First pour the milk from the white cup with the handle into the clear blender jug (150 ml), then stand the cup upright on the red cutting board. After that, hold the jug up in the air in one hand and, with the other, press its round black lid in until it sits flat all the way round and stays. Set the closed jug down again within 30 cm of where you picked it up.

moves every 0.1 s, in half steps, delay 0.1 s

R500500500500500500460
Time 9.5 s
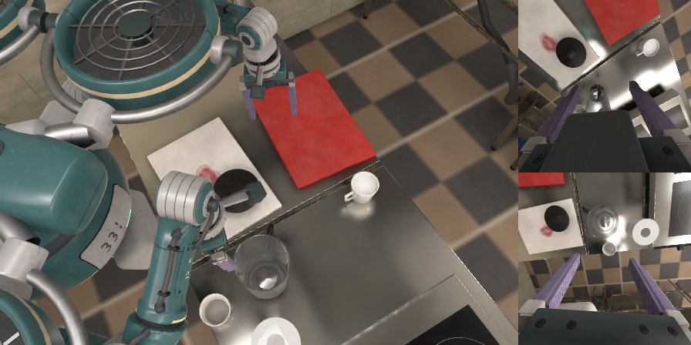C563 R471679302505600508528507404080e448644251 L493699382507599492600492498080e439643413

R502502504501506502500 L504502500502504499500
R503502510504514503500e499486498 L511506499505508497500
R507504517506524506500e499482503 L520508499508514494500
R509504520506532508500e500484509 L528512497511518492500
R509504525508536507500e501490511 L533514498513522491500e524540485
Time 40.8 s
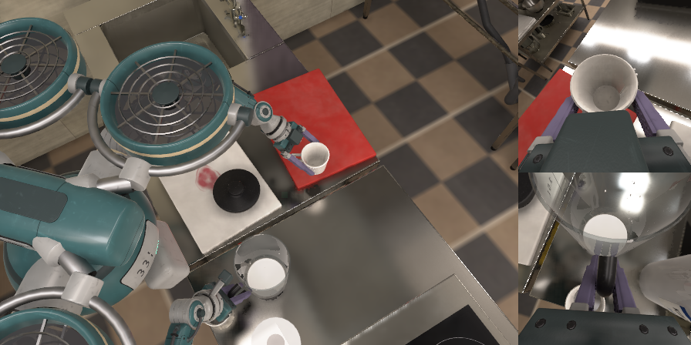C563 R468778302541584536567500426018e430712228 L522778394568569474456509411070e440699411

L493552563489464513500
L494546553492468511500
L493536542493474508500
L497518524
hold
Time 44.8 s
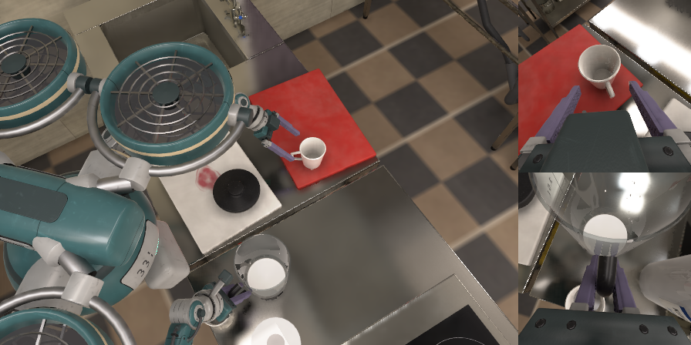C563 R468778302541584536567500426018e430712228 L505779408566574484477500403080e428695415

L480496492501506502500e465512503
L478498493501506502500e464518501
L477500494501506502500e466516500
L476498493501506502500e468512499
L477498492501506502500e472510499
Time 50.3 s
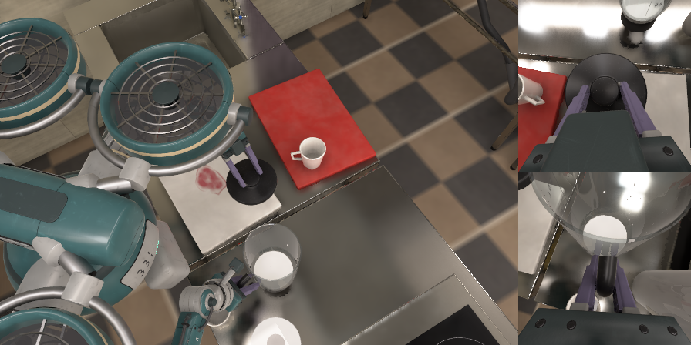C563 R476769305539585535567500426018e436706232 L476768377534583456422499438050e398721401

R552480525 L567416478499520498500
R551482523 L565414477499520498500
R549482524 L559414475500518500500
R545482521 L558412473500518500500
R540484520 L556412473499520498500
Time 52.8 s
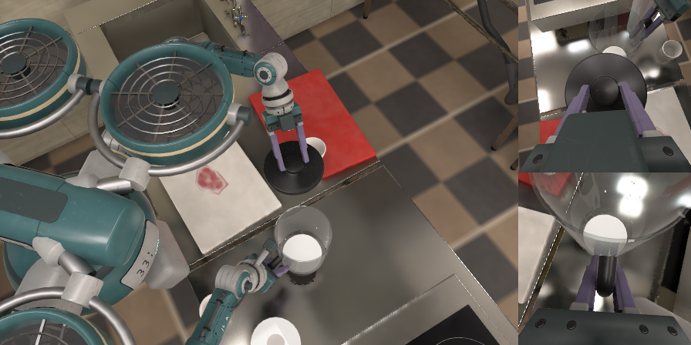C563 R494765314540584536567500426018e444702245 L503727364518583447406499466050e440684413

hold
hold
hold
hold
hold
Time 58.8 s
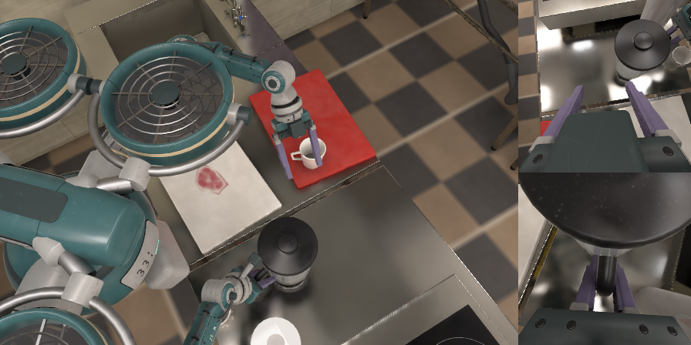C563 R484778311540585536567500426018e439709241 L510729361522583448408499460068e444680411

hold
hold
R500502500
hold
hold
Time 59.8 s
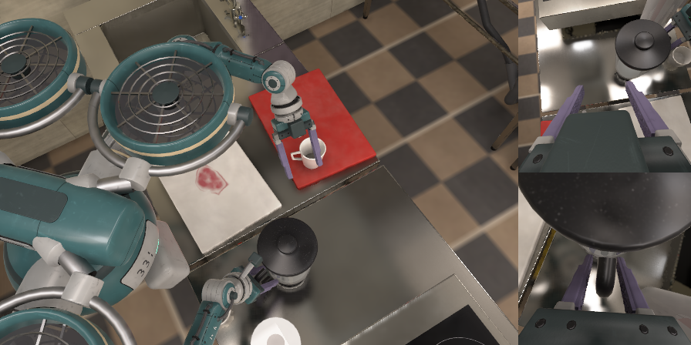C563 R484778310540585535567499426038e439709241 L510729361522583448408499460068e444680411

R490476490
R481456481
R471436475
R463424470
R462420466
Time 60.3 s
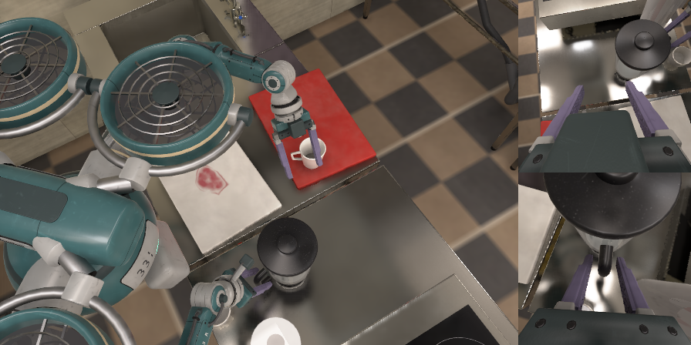C563 R479766305540584535567499426038e438703233 L510729361522583448408499460068e444680411

R466430470
R473446476
R484464486
R492484493
hold
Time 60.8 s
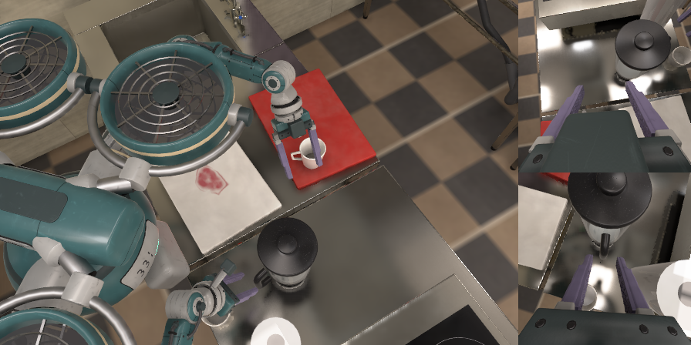C563 R473753300540584535567499426038e435696226 L510729361522583448408499460068e444680411

R500500500
hold
hold
hold
hold
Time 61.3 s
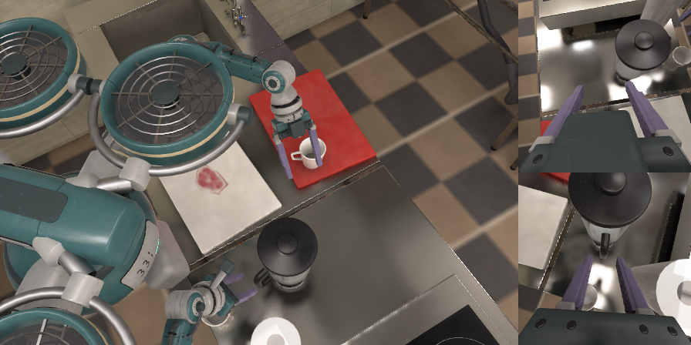C563 R473753300540585535567499426038e435695226 L510729361522583448408499460068e444680411

hold
hold
hold
hold
hold
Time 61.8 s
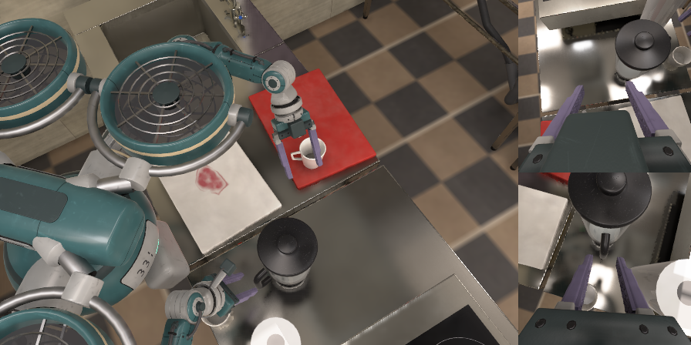C563 R473753300540585535567499426038e435695226 L510729361522583448408499460068e444680411

hold
hold
hold
hold
hold
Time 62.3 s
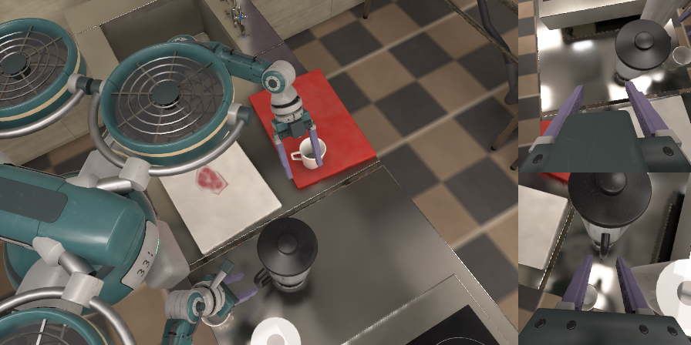C563 R473753300540585535567499426038e435695226 L510729361522583448408499460068e444680411

done
